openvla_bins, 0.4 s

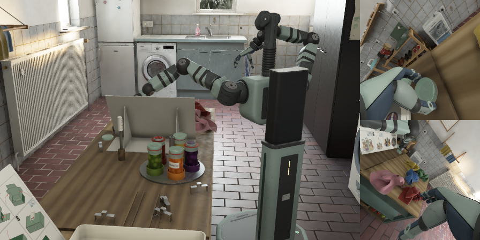R 370 -309 2180, 1 95 31, -97 -7 24, 81, tips 13 -10 103, 18 89 104, 3 90 105, -11 90 102. L -312 62 2038, 0 95 31, 96 -9 27, 53, tips 12 -5 105, 20 -71 105, 5 -71 105, -8 -34 51. Base. Camera 720, 0 -95 -31

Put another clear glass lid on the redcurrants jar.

128 128 128 128 128 128 255 128 128 128 128 128 128 128 128 128 128 128 128 128 118 124 128 128 128 122 128 128 128 128 128 128 128 128 128 128 128 126 128 128 128
